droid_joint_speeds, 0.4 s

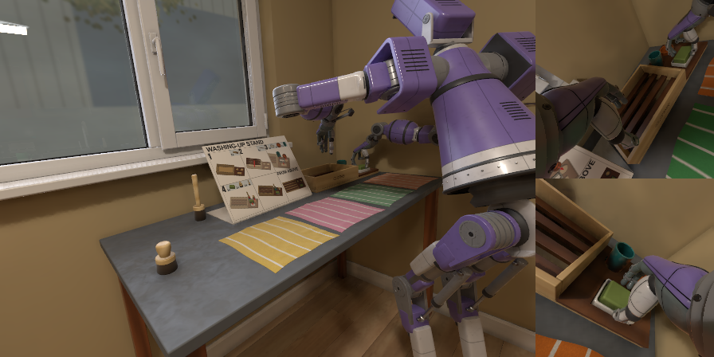R joints 74 6 -39 63 31 -63 2, 650 -8 56, 0 0 -100, 87 49 0, 52, tips 15 13 124, 24 80 125, 7 80 126, -10 40 66. L joints 95 76 -75 133 49 -69 63, 455 253 182, 0 0 -100, -100 -1 0, 68, tips 15 -5 124, 24 -88 125, 6 -88 125, -10 -41 66. Torso joints 419. Base. Camera -678 688 329, 97 -13 -21, -15 -99 -8

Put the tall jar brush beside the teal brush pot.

[0.00, 0.01, 0.01, 0.05, 0.01, -0.04, 0.01, 0.46, 0.000, 0.000, 0.000, 0.000, 0.000, 0.000, 0.000, 0.000, 0.000, 0.000, 0.000, 0.000, 0.00, 0.00, 0.00, 0.00, 0.00, 0.00, 0.00, 0.30, 0.000, 0.000, 0.000, 0.000, 0.000, 0.000, 0.000, 0.000, 0.000, 0.000, 0.000, 0.000, 0.000, 0.000, 0.000, 0.000]
